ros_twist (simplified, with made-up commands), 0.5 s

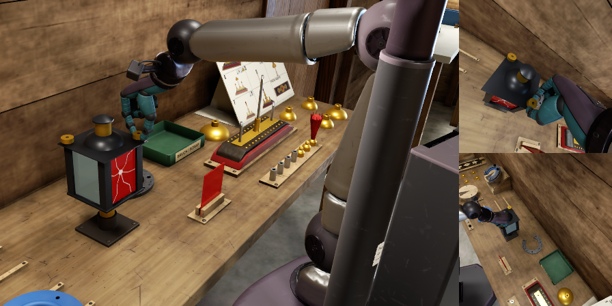R 483 139 234, -1 0 -100, 98 21 -1, 9, tips 19 30 124, 15 63 125, 7 44 65, -10 41 58, -21 40 53. Camera -295 596 665, 65 -60 -46, -64 -76 8

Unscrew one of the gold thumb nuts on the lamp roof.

twist: {linear: {x: 0.001, y: 0.001, z: 0.000}, angular: {x: 0.02, y: 0.00, z: 1.26}}
gripper: {position: 0.000}
thumb: {thumb_x: -0.003, thumb_y: -0.003, thumb_z: 0.000}
index: {index_x: 0.000, index_y: 0.000, index_z: 0.000}
middle: {middle_x: 0.000, middle_y: 0.002, middle_z: -0.003}
ring: {ring_x: -0.001, ring_y: 0.005, ring_z: -0.004}
little: {little_x: -0.001, little_y: 0.002, little_z: -0.004}
